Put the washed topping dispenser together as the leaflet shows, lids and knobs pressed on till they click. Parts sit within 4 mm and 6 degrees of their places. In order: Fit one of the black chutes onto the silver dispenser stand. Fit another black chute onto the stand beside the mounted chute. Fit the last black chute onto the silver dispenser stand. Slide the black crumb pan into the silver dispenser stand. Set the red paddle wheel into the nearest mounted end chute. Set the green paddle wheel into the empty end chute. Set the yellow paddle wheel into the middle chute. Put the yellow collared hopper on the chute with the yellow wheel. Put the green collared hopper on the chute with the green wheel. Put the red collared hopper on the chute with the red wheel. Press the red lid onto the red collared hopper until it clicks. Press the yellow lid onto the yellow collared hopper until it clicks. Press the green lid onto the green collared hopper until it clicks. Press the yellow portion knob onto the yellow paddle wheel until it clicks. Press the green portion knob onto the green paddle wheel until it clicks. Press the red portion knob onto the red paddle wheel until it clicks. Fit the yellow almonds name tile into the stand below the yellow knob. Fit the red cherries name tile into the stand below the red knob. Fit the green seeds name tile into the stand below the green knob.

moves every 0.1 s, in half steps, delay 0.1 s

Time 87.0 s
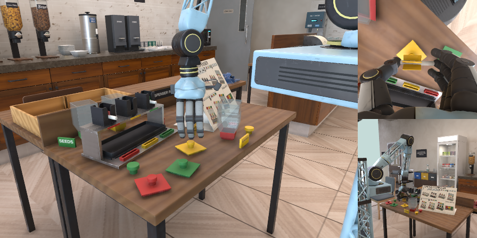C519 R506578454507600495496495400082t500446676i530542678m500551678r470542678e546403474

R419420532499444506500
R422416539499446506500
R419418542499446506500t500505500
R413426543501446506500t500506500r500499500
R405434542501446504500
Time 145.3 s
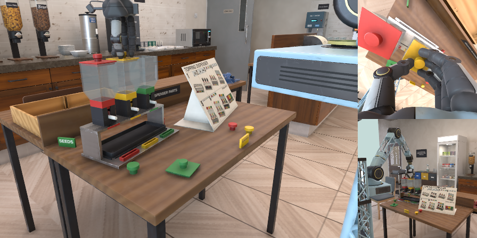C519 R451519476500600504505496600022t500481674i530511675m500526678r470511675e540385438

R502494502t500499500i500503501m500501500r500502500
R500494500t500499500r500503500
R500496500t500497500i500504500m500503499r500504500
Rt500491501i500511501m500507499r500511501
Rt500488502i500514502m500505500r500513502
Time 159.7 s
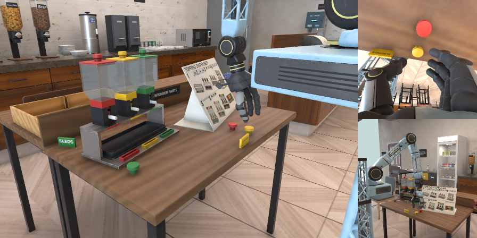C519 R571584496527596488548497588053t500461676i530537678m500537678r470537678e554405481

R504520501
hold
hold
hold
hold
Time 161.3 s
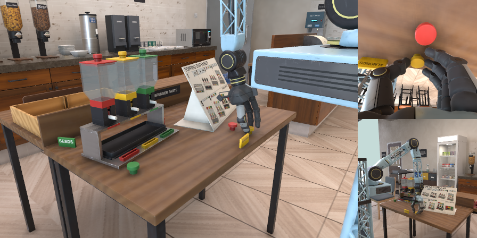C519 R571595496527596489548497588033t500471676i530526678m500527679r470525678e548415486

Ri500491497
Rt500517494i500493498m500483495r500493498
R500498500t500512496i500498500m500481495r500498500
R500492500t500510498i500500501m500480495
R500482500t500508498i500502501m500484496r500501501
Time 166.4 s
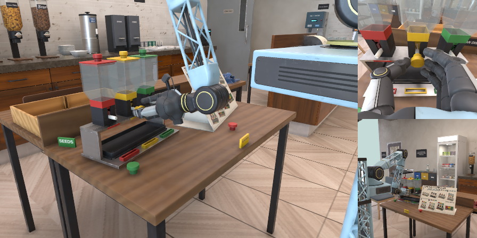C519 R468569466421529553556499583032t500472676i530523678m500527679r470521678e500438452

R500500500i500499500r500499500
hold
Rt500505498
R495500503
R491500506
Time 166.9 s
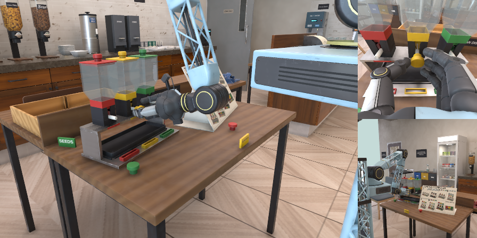C519 R468569466421529553556499583032t500472676i530522677m500527679r470520678e500438452

R486500510t500504499i500501500m500493498r500501500
R486500510t500505499m500492498
R488500508t500506499i500499500m500491498r500500499e499496494
R488500508t500507498r500499499
Rm500490498r500498499
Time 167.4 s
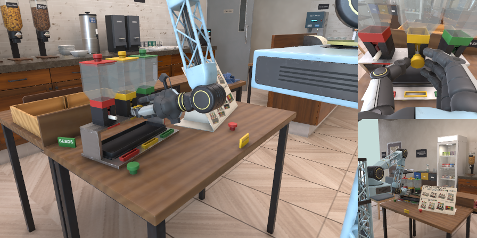C519 R466569467421529553556499583032t500472676i530521677m500527678r470520677e500437452

R491502506t500508498
R491502506502500500500i500499499
hold
Rm500490498
R493502505t500508498r500499500
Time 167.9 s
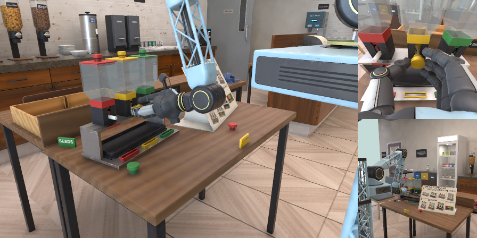C519 R466569467421529554556499583031t500473675i530520677m500528678r470519677e500437452

R495502503m500489497
R500504500
R505502497
R509502496
R509502494
R507500495
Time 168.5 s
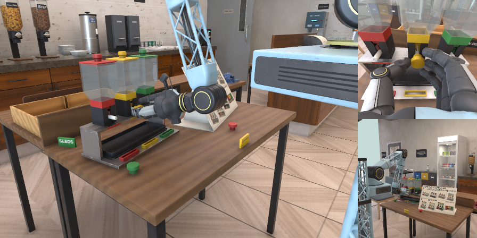C519 R467569467421529554556499583032t500473676i530520676m500528678r470518677e499438452

hold
hold
R502500498
hold
R502500500t500505498m500492498
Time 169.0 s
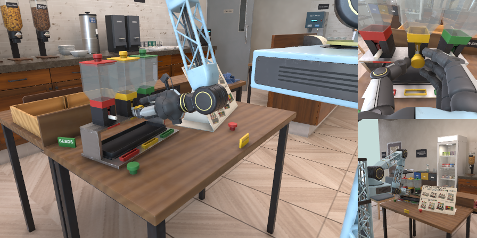C519 R467569466421529554556499583032t500473676i530520676m500528679r470518677e499438452

R498500502t500502499m500497499
R495500505t500499500m500501500
R493500505i500501500r500501500
Rt500499500i500502500m500501500r500502500
Rt500499500
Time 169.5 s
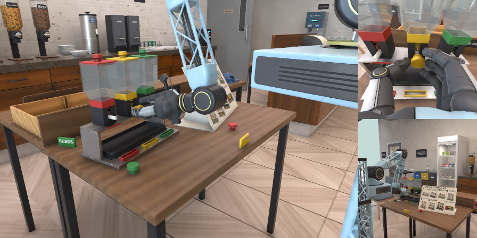C519 R466569467421529554556499583035t500471676i530521677m500530679r470519677e499438452

Rt500497500i500504500m500503500r500504500
Rt500492500i500509501m500506500r500510501
Rt500492500i500511501m500506499r500513501
Rt500495500i500509501m500503499r500511501
Ri500506501
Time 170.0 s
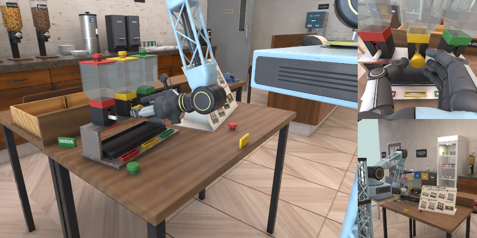C519 R466569467421529554556499583048t500464676i530531677m500535678r470531678e499438452

R502500498t500499500
R509498494r500502500
R523498486496500499500t500497500i500503500m500502500r500504500
R534500478491500496500i500503500
R537502474477504492500
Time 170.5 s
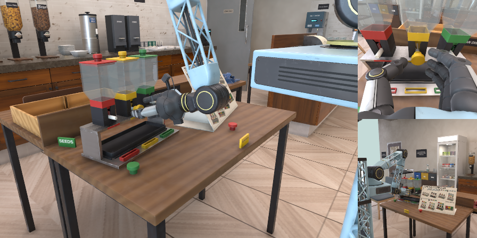C519 R470569464421531553556501583051t500462676i530536678m500536678r470536678e500437453

R531506475460508485500e548426517
R518512477449510479500e566402516
R506520477446512474500e573402513
R492528474446514472500e567416510
R482534474448516472500e556432506
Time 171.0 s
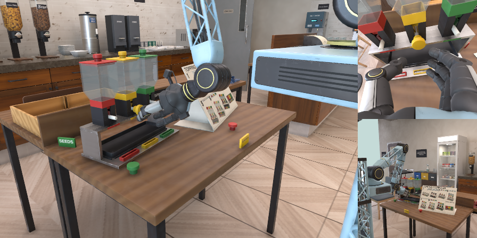C519 R474574458434563541566522572052t500461676i530537678m500537678r470537678e514419456

R477536471450516471500e545452508
R470538466453518469500e533466506
R465536459453520467500
R466532443453520465500
R468524431455520466500
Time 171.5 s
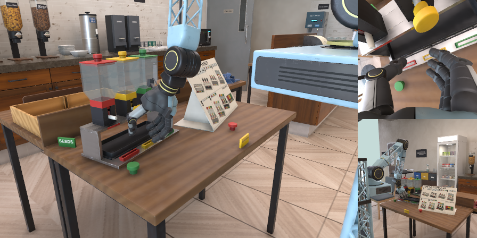C519 R469584449456587522581528551052t500461676i530537678m500537678r470537678e519412457

R476510429465518471500
R486500432471516479500
R493496436475514481500
R494494444475514481500
R495490448475514479500e470488395
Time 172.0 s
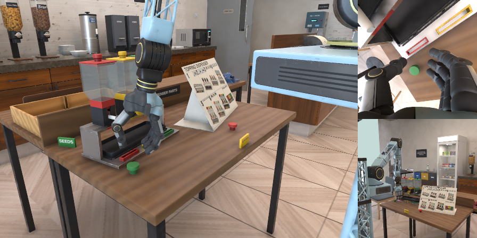C519 R465585430479598498594520529053t500461676i530537678m500537678r470537678e511406433

R498488453477516480500
R501488460476518477500
R500490467472522475500
R500496480472522473500
R499512492478520476500
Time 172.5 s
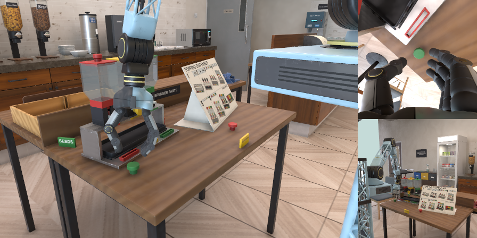C519 R465583420497598478600505509053t500461676i530537678m500537678r470537678e505408416

R500524500483514481500
R500528502
R500522502496502497500
hold
hold
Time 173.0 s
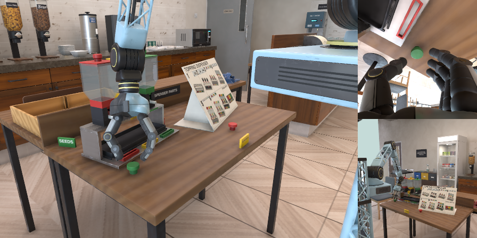C519 R465588420504596471600496502053t500461676i530537678m500537678r470537678e500415418

hold
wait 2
R500510502
R500522502t500501500i500498500m500499500r500499500
R500534502t500505500i500495500m500495500r500495500
R500536502t500508500i500491500m500492500r500492500
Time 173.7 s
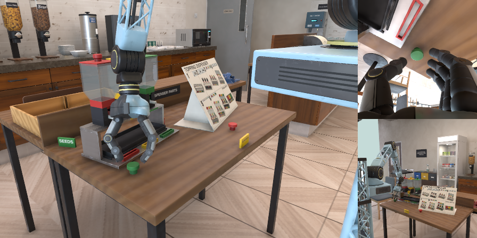C519 R465590420504596471600497502052t500461676i530536678m500537678r470537678e499418419

R502530502t500511500i500489500m500489500r500489500
R502518500t500503500i500499500m500499500r500499500
R502508500t500512497i500494499m500494499r500494499
R500502500t500499500i500498500m500500501r500499500
Rt500499500i500496500m500501500r500496500
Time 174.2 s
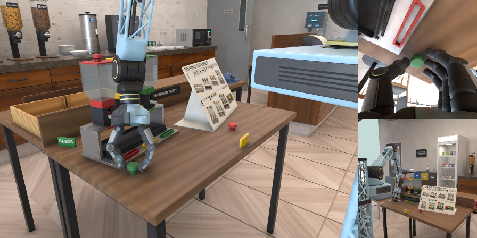C519 R465596420504596471600497502034t500472675i530527678m500529678r470528677e497421421

Rt500500501i500499500m500499500r500501501
Rt500513497i500495499m500493498r500495499
Rt500524491i500489496m500487496r500489496
R500498500t500526490i500488496m500484496r500487496
R500490500t500518492i500493497m500483495r500493497
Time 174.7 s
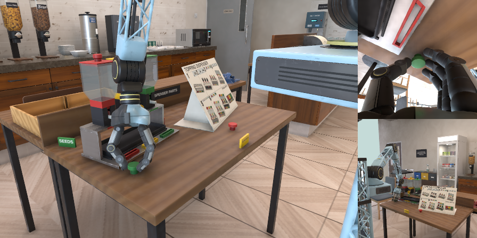C519 R465596420504596471600497502032t500476675i530521677m500530678r470522677e497421421

R502482500502498502500t500512496i500497500m500481496r500497500
R507476507512490514500t500507498i500501501m500481495r500501501
R512474514522480524500t500504500i500502502m500483496r500503502
R518474526530478528500t500502500i500503502m500484497r500504502
R522478534530480526500t500501500i500504502m500486497r500504502
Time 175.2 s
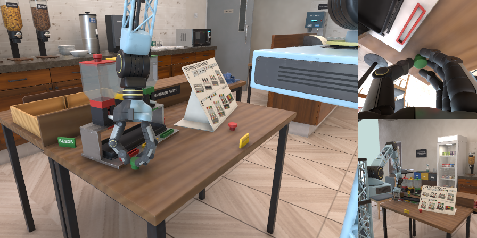C519 R465592422497597478599505509031t500479674i530514675m500534679r470516675e501415422

R525480543531480522500t500501500i500505501m500489497r500504501
R529480556533480520500t500501500r500504501
R531482563535480522500t500501500i500504501m500492498r500504501e546486583
R529486574538480525500t500501500e541500587
R527490584544478526500m500492498e529514578
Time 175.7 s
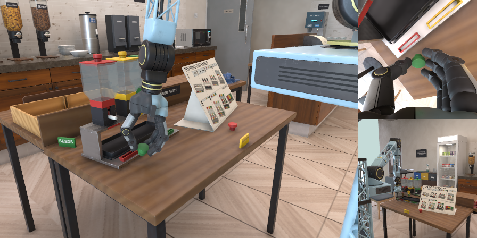C519 R472586436477597506592520533033t500474676i530521677m500530679r470522677e515407442

R524496592548476527500t500503499e512530567
R522500593548476529500
R522500591548476529500
R527498586550478529500
R532490579550478529500
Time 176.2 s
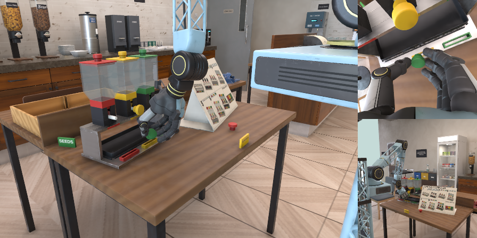C519 R478585460451580535577521560033t500473676i530521678m500529678r470523678e515418458

R540482570550480529500t500504499e467582537
R549470564550480527500t500505499i500499500m500492499r500499500e468584531
R556460553548482527500e470586531
R554454548546484527500e476584532
R545456543540488524500m500494499e481574527
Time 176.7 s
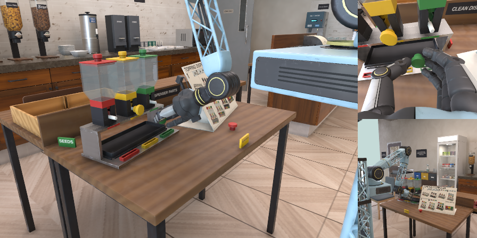C519 R488576476428547550560508579032t500473676i530521678m500529679r470522678e510436467

R528464538531492518500t500503499i500501500m500494498r500501500e487554518
R505478529520496512500
R488492522t500502499m500495498
R479502516
R481502513t500504499m500494499
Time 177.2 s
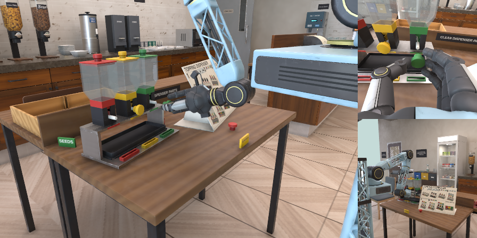C519 R491569483420529553555499583033t500472676i530521678m500529679r470523678e508442469

R491500506t500506499i500499500m500493499r500499500
Rt500507498
R500500500t500506498
hold
Rt500503499m500493498
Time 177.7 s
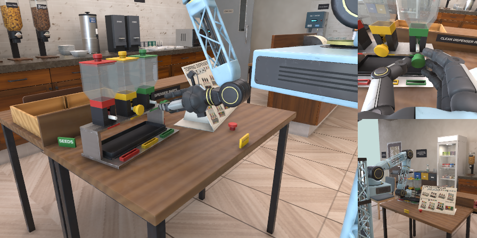C519 R489569485420529553555499583032t500474676i530521678m500529679r470522678e509441469

hold
Rt500502499i500501500m500494498r500501500
hold
R498500502t500504499m500493498
R493500505t500506499i500499500r500499500
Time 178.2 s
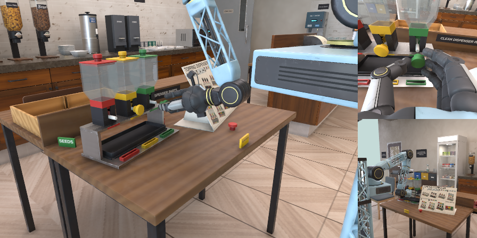C519 R489569485421529553555499583033t500473676i530521678m500529679r470523678e509441469

R488498508t500508498i500498499m500492498r500498499
R482496511
R480496511t500506498
R482498509m500493498
R486500508t500505498
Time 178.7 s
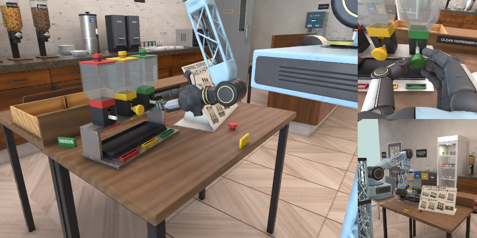C519 R485569487421529553555499583032t500474676i530520677m500529679r470521677e509439468

R488500508t500505499r500500501
R488500508m500491498
hold
R495498503
Rt500504499i500501501m500493499r500501500
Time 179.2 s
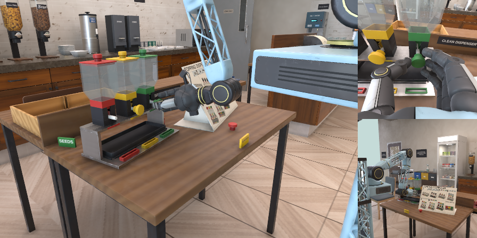C519 R482569488421529553555499583032t500474676i530520677m500529679r470522678e510438468

hold
Rt500503499
Rt500502499i500501500m500494498r500501500
R500500500r500501500
R495500503
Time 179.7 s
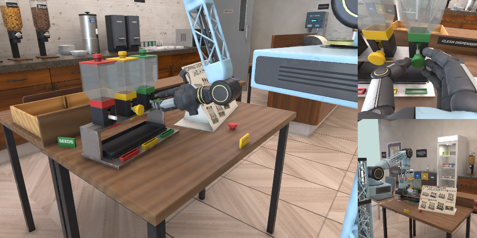C519 R482569489421529553555499583033t500473676i530521678m500529679r470523678e510437468

R491500506t500504499m500494499
R486500510t500506499i500499500m500493499r500499500
R486500510t500508498i500498499m500492498r500498499e497500491
R489500506t500507498
R489500506i500499500m500493499
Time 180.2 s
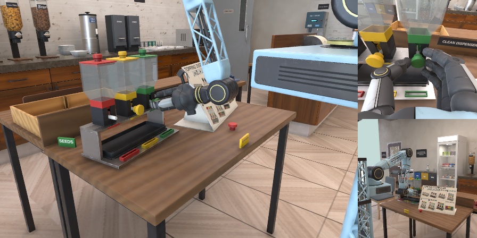C519 R480569490420529553555499583032t500474676i530520677m500529679r470522677e509437467

hold
Rm500492498
Ri500499500m500491498
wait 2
R497502504
R502502500
R507502497
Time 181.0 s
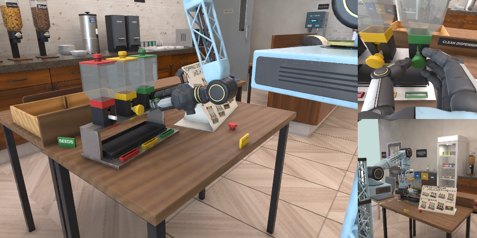C519 R480569490421529553555499583032t500474675i530519677m500530679r470521677e509437467

R511500494
R511500494
R507500495
Rt500505499i500501500
Rt500504499m500492498
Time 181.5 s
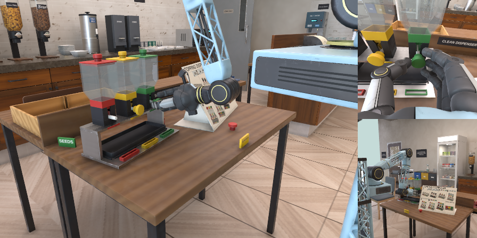C519 R481569489421529553555499583032t500474676i530519677m500530679r470521677e509437467

hold
Rr500501500
Rt500502499m500495499
R500500502t500501500m500499500r500500501
R495500503t500499500m500501500r500500499
R495500503i500501500r500501500
R495500503t500499500i500502500m500501500
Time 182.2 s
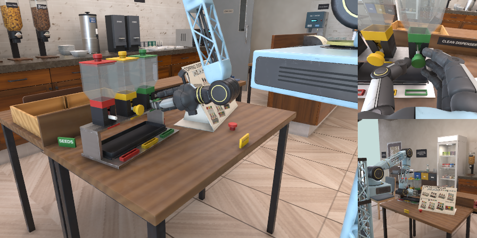C519 R481569489421529553555499583035t500473676i530520677m500531679r470522677e509437467

R498500502t500498500m500501500r500502500
Rt500496500i500504500m500504500r500504500
Rt500492499i500510500m500506499r500508500
Rt500492500i500512501m500506499r500510501
Rm500503499
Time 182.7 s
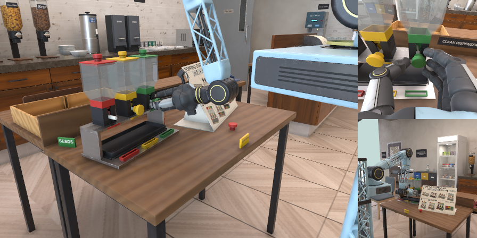C519 R480569490421529553555499583044t500468676i530527677m500535679r470528677e509437467

Rm500499500r500505501
R505500497
R511500494m500497500
R523500488500502500500t500497500i500503500m500501500r500503500
R534502482498502500500r500503500
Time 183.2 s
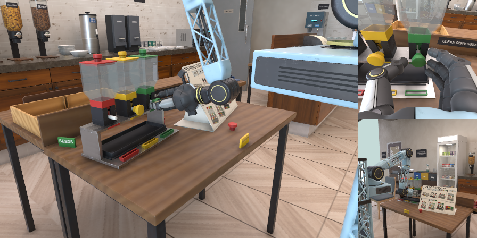C519 R482569489421529553555499583048t500464676i530534678m500535678r470534678e509438468

R536506482485506491500i500503500e512480500
R530512493469512480500e532430490
R524512500460516473500e550396483
R528512505457518470500e561390478
R535510506457520470500
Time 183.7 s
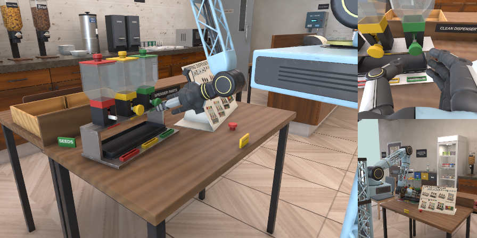C519 R490572486431550552563508577053t500461676i530537678m500537678r470537678e518422466

R548504505457524470500
R558500504457526470500
R574496505457526470500
R590492508457528470500
R604490509457528470500
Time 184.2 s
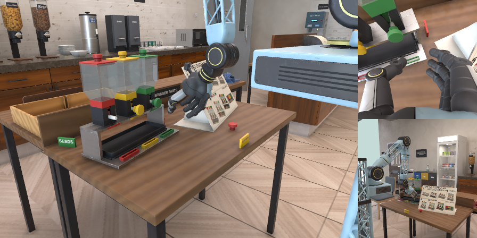C519 R505574487457581539581515556053t500461676i530537678m500537678r470537678e537400463

R610490512458528472500
R607492515460526474500e587458512
R602496520462526477500
R593500527465524478500
R583506535467522480500
